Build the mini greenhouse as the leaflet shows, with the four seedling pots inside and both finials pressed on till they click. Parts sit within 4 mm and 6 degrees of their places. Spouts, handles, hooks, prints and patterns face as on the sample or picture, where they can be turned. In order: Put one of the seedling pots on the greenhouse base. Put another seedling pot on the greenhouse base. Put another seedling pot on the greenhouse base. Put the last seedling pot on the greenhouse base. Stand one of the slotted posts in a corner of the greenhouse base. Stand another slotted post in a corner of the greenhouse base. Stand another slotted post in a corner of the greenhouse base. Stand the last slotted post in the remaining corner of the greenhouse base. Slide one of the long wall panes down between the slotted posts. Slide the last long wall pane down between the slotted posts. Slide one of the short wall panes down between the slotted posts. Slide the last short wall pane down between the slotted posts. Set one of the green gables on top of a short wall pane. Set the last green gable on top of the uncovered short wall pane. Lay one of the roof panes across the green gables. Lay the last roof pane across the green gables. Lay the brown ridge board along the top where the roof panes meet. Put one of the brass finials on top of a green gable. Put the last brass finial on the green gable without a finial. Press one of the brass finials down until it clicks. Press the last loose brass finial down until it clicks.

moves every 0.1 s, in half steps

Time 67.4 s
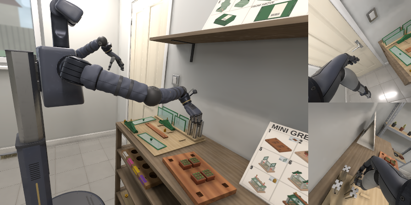C515 R579593474523597512552498414008t515530625i515562626m507544574r490540566l479539560e505543426 L431526567500600500420500439096t515512623i521394624m504394625r487393622l472396602e344510583

Rt503528489i505472487m500500497r500500497l501500497
Rt505538481i508463479
Rm500500497r500500497
Rt505537482m500500497r500500497l501500498
Rm500500497l501500498
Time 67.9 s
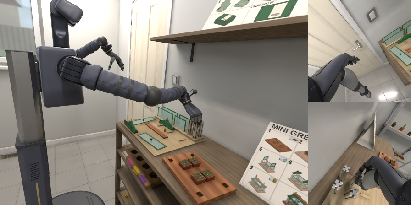C515 R579593474523597512552498414005t515532624i516560625m507544569r490540562l479539556e505543426 L431526567500600500420500439096t515512623i521394624m504394625r487393622l472396602e344510583

Rm500500497r500500497l500500498
Rm500500497r500500497l500500498
hold
R500490500m500500497r500501498l500501498
R500476500
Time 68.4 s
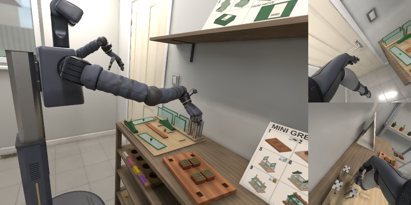C515 R579591474523597512552498414005t515532624i516560625m507544565r491540558l479540553e505543426 L431526567500600500420500439096t515512623i521394624m504394625r487393622l472396602e344510583

R500466491
R501468478t506537481m500501498r499501498l500501499
R504474453500502500500
R504482427500504500500
R505490406500504500500r500502499l500501499e504494414
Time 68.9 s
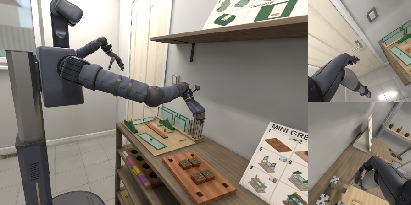C515 R579585464524597511550498414005t515533624i516560625m507545563r490541556l478541552e506541416 L431526567500600500420500439096t515512623i521394624m504394625r487393622l472396602e344510583

R505496397500504500500e500492408
R504496394500504500500
R503496396500504500500
R505494397500504500500
R505496397499506502500
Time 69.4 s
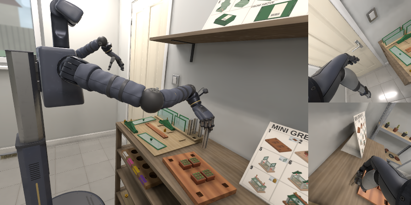C515 R581584433524596510547498412005t515533624i516560625m507545563r490543556l478542551e504540392 L431526567500600500420500439096t515512623i521394624m504394625r487393622l472396602e344510583

R506496395
R506494395500504500500
R504496394500506500500e475478434
R505496397
R505496397500504500500
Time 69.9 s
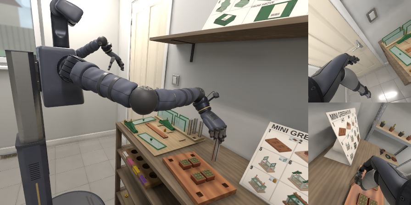C515 R583583404524597509543498410005t515533624i516560625m507545563r490543556l478542551e498535373 L431526567500600500420500439096t515512623i521394624m504394625r487393622l472396602e344510583

R505494397500506500500
R504496399
R505498401500504500500
R504506418500504500500
R502512446
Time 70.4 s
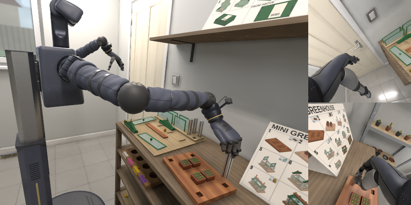C515 R584583380524597509540498408005t515533624i516560625m507545563r490543556l478542551e491530361 L431526567500600500420500439096t515512623i521394624m504394625r487393622l472396602e344510583

R502514472500502500500
hold
hold
hold
hold
R500502500
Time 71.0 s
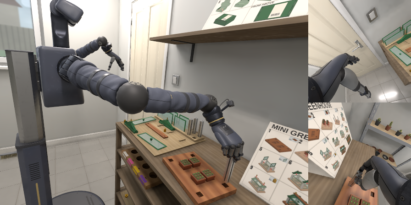C515 R584585376524597508539498408005t515533624i516560625m507545563r490543556l478542551e490530360 L431526567500600500420500439096t515512623i521394624m504394625r487393622l472396602e344510583

R500506500
R500508500
R501510498
R501510498
R500510500
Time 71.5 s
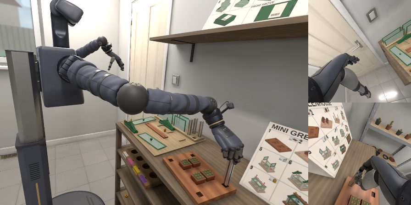C515 R584587376524597509539498408005t515533624i516560625m507545563r490543556l478542551e490531361 L431526567500600500420500439096t515512623i521394624m504394625r487393622l472396602e344510583

R500508500
R500508500
R500510500
R500510500
R498510499499500497500
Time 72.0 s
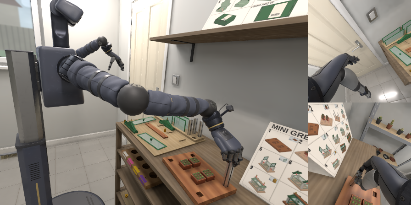C515 R585590376524597508539498408005t515533624i516560625m507545563r490543556l478542551e490532361 L431526567500600500420500439096t515512623i521394624m504394625r487393622l472396602e344510583

R496510500499502497500
R497510501
R497512501499502497500
R499516502
R500516500
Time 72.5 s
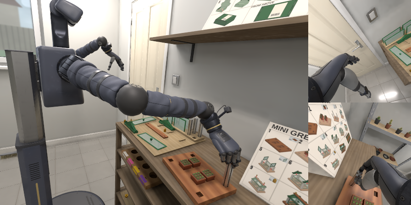C515 R584591376528596507537496407005t515533624i516560625m507545563r490543556l478542551e490532361 L431526567500600500420500439096t515512623i521394624m504394625r487393622l472396602e344510583

R500518500
R500520500
R500520500
R500520500
R502518501
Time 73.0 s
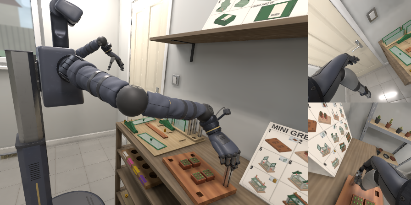C515 R584594376528596507537496407005t516533624i516560625m507545563r490543556l478542551e490533361 L431526567500600500420500439096t515512623i521394624m504394625r487393622l472396602e344510583

hold
hold
hold
R503504497500500500500
hold
hold
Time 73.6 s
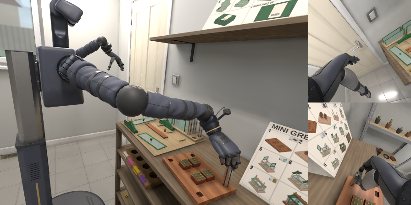C515 R584593376528596507537496407005t516533624i516560625m507545563r490543556l478542551e490533361 L431526567500600500420500439096t515512623i521394624m504394625r487393622l472396602e344510583

hold
hold
R500500500
hold
hold
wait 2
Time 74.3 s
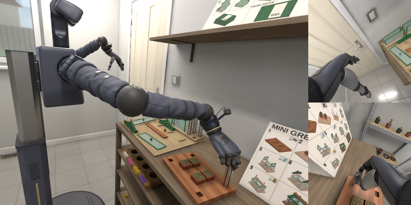C515 R584593376528596507537496407005t516533624i516560625m507545563r490543556l478542551e490533361 L431526567500600500420500439096t515512623i521394624m504394625r487393622l472396602e344510583

Rt503523491i504477490
Rt501504499i501496499
Rt500499500i499501500
Rt498498500i495502500
R503502499t499497500i498503500
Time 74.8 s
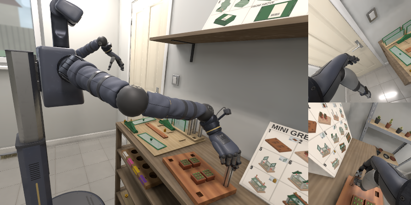C515 R584593376528596507537496407009t516530624i516563626m507545563r490543556l478542551e490533361 L431526567500600500420500439096t515512623i521394624m504394625r487393622l472396602e344510583

Rt499494500i498505500m500500502r500499501l500499501
R500500500t499494500i499506499m500501504r500499502
Rm500500505r500498506l501498505
Rt500499500m499498507r500499504l501499503
Ri500501500m499498506l501499506
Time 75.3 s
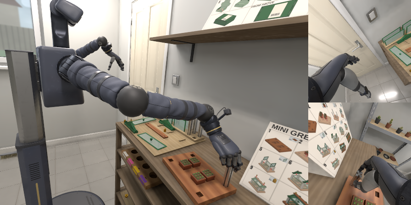C515 R584593376528596507537496407017t515524624i515569625m506544570r490541561l478540555e490533361 L431526567500600500420500439096t515512623i521394624m504394625r487393622l472396602e344510583

R500496500m499500503r500498503
R497486501501500503500m500500502r500498504l500499504
R497466507501498503500m500500502l500500502
R499442517499492502500m500500502r500500502l500500501
R500434533498484504500m500500502
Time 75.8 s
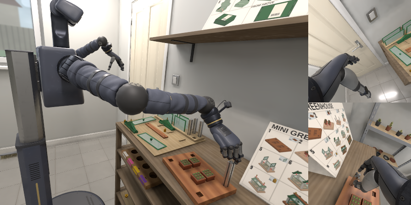C515 R584584379526596508541497409017t515525624i515569625m506543573r490539565l478539559e489531360 L431526567500600500420500439096t515512623i521394624m504394625r487393622l472396602e344510583

R503446552498474504500r500501501
R505466566498468504500r500501501
R506482573498466505500
R505494575496464505500
R504500574496464505500
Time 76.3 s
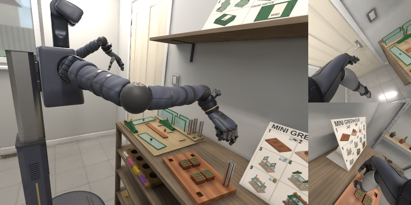C515 R585578397518598512567496426017t515525624i515569625m506543574r490540566l478539559e492531363 L431526567500600500420500439096t515512623i521394624m504394625r487393622l472396602e344510583

R504500574496464505500
R505500575497464503500
R505502575497464503500
R505502575497464503500
R504502574497464503500
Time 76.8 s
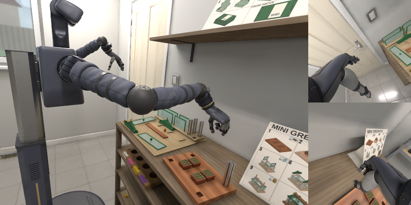C515 R586578418510599513589497454017t515525624i515569625m506543574r490540566l478539559e496534370 L431526567500600500420500439096t515512623i521394624m504394625r487393622l472396602e344510583

R504502574495464502500e517502530
R504500574495464502500
R505500575495464502500
R505502575496466500500
R504502574496466500500
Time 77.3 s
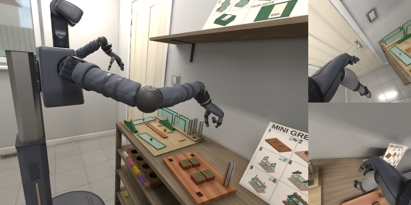C515 R587579439505599510599497486017t515525624i515569625m506543574r490540566l478539559e501536380 L431526567500600500420500439096t515512623i521394624m504394625r487393622l472396602e344510583

R504500574496464500500
R504500574496464500500
R503502576494464499500
R505502577494464499500
R503502576494464499500
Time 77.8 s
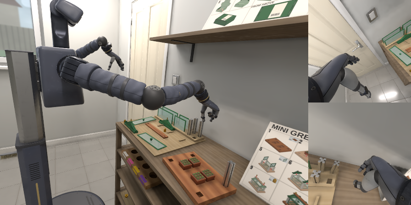C515 R588579460501600506598498521017t515525624i515569625m506543574r490540566l478539559e505537394 L431526567500600500420500439096t515512623i521394624m504394625r487393622l472396602e344510583

R504502574495464498500
R504502574496466498500
R503504572496466498500
R503508561497470497500
R502516543497480497500
